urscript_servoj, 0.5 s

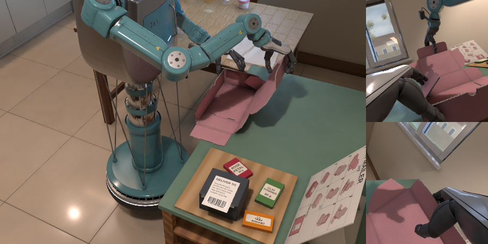R joints 67 5 -61 78 28 -73 39, 592 45 997, 10 4 -99, 92 37 11, 45, tips 15 17 125, 21 77 125, 4 77 125. L joints -18 27 -27 126 145 28 -104, 381 122 876, 51 -43 -74, -85 -14 -50, 87, tips 15 4 125, 21 -99 126, 4 -98 126. Torso joints 344. Base. Camera 832 -1138 1780, -36 66 -66, 89 46 -2
servoj([1.1772, 0.0799, -1.0573, 1.3658, 0.4949, -1.2737, 0.6775]) # right
rq_move(137) # right
set_thumb([0.015, 0.017, 0.125]) # right
set_index([0.021, 0.077, 0.125]) # right
set_middle([0.004, 0.077, 0.125]) # right
servoj([-0.3223, 0.4716, -0.4673, 2.1970, 2.5257, 0.4805, -1.8075]) # left
rq_move(23) # left
set_thumb([0.015, 0.004, 0.125]) # left
set_index([0.021, -0.099, 0.126]) # left
set_middle([0.004, -0.098, 0.126]) # left
set_torso([0.344])
set_base([0.000, 0.000, 0.0000])

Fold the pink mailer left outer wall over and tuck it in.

servoj([1.1439, 0.1448, -1.0550, 1.7074, 0.4796, -1.5141, 0.8053]) # right
rq_move(136) # right
set_index([0.021, 0.077, 0.126]) # right
servoj([-0.3184, 0.4726, -0.4708, 2.1952, 2.5303, 0.4859, -1.8099]) # left
rq_move(63) # left
set_thumb([0.015, 0.000, 0.126]) # left
set_index([0.021, -0.094, 0.127]) # left
set_middle([0.004, -0.097, 0.126]) # left
